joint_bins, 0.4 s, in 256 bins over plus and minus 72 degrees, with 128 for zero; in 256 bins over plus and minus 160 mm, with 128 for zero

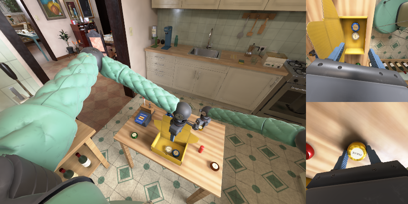R joints 70 32 -104 76 78 -62 15, 840 -187 776, 0 0 -100, 57 -82 0, 55. L joints 92 30 -114 126 77 -70 -14, 539 11 1023, 0 0 -100, -92 39 0, 73. Torso joints 858. Base. Camera 147 26 1623, 70 23 -67, 31 -95 0

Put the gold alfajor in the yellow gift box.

135 133 128 138 130 122 131 122 136 124 133 116 144 127 75 170 128 128 128 128
